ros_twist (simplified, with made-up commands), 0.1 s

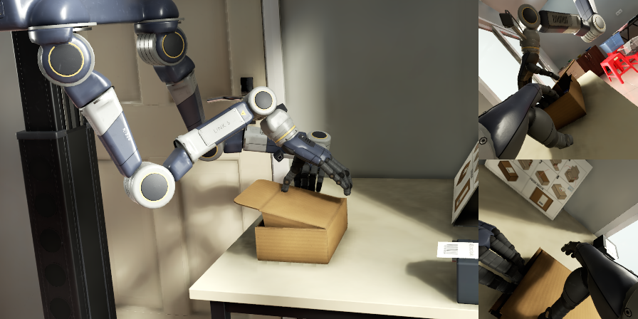R 490 86 109, -1 6 -100, 100 9 0, 96, tips 16 -25 116, 21 117 117, 4 118 119, -12 118 115, -28 115 94. L 433 187 53, 8 -61 -78, -7 78 -62, 78, tips 15 -3 125, 21 -96 125, 4 -95 125, -12 -92 121, -27 -91 108. Base. Camera 817 -1288 498, -34 92 -21, 94 33 -7

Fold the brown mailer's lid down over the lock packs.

right_twist: {linear: {x: -0.093, y: 0.040, z: -0.042}, angular: {x: -0.12, y: -0.02, z: -0.12}}
right_gripper: {position: 0.096}
right_thumb: {thumb_x: 0.000, thumb_y: 0.000, thumb_z: 0.000}
right_index: {index_x: 0.000, index_y: 0.000, index_z: 0.000}
right_middle: {middle_x: 0.000, middle_y: 0.000, middle_z: 0.000}
right_ring: {ring_x: 0.000, ring_y: 0.000, ring_z: 0.000}
right_little: {little_x: 0.000, little_y: 0.000, little_z: 0.000}
left_twist: {linear: {x: 0.000, y: 0.000, z: 0.000}, angular: {x: 0.00, y: 0.00, z: 0.00}}
left_gripper: {position: 0.063}
left_thumb: {thumb_x: 0.000, thumb_y: 0.000, thumb_z: 0.000}
left_index: {index_x: 0.000, index_y: 0.000, index_z: 0.000}
left_middle: {middle_x: 0.000, middle_y: 0.000, middle_z: 0.000}
left_ring: {ring_x: 0.000, ring_y: 0.000, ring_z: 0.000}
left_little: {little_x: 0.000, little_y: 0.000, little_z: 0.000}
cmd_vel: {linear: {x: 0.000, y: 0.000}, angular: {z: 0.00}}
